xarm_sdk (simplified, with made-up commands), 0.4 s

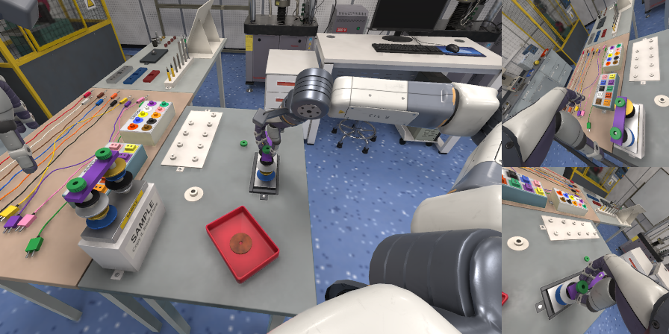R 480 -365 139, 0 0 -100, 100 -7 0, 23, tips 15 27 125, 24 66 126, 6 65 125, -10 40 66, -21 39 59. L 524 63 328, 0 0 -100, -100 0 0, 96, tips 15 12 123, 21 -106 124, 4 -106 125, -13 -107 122, -28 -104 102. Base. Head -36 45. Camera 116 -48 539, 58 -42 -70, -58 -81 0
right.set_servo_cartesian([480.4, -364.7, 139.0, 179.9, 0.0, 85.9])
right.set_gripper_position(204)
right.move_thumb(14.9, 27.1, 124.9)
right.move_index(24.0, 65.8, 126.0)
right.move_middle(6.4, 64.7, 125.4)
right.move_ring(-9.6, 40.5, 65.9)
right.move_little(-21.1, 38.8, 59.4)
left.set_servo_cartesian([523.6, 62.9, 328.3, -180.0, 0.0, -90.0])
left.set_gripper_position(850)
left.move_thumb(15.1, 12.0, 123.1)
left.move_index(21.1, -105.7, 124.2)
left.move_middle(4.0, -106.2, 125.3)
left.move_ring(-12.5, -106.9, 121.6)
left.move_little(-28.1, -104.4, 102.2)
base.move(0.0, 0.0, 0.0)
head.move(-35.6, 44.5)

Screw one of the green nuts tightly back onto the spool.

right.set_servo_cartesian([480.9, -363.5, 138.5, 180.4, -0.1, 38.5])
right.set_gripper_position(36)
right.move_thumb(16.9, 45.0, 119.0)
right.move_index(22.5, 56.6, 122.9)
right.move_middle(5.9, 56.7, 121.7)
right.move_ring(-9.6, 40.5, 62.9)
right.move_little(-20.6, 38.8, 56.8)
left.set_servo_cartesian([523.8, 63.2, 328.2, -180.0, 0.0, -90.0])
base.move(-0.1, 0.0, 0.0)
